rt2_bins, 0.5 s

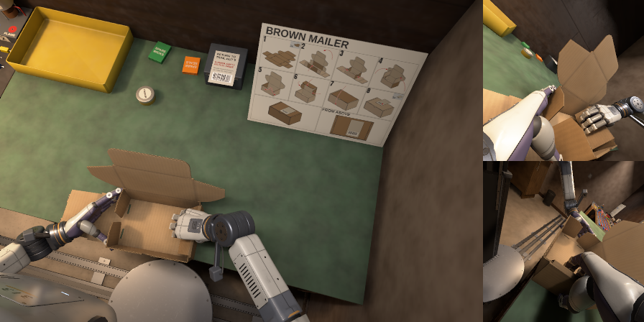R 294 -142 909, 0 4 -100, -6 100 4, 39, tips 5 28 124, 21 82 126, 5 82 127, -16 84 119, -28 85 109. L 274 52 932, 0 -100 -7, -100 1 -2, 96, tips -15 16 114, 26 -140 101, 4 -145 110, -16 -138 105, -31 -124 84. Base. Camera 208 -292 1871, 32 7 -94, 25 -97 1

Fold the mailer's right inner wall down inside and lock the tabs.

0 128 128 128 128 128 128 184 149 121 132 130 127 127 126 127 128 128 128 128 128 128 128 128 128 128 128 128 128 0 137 131 128 127 129 129 128 128 128 128 128 128 125 128 127 128 128 128
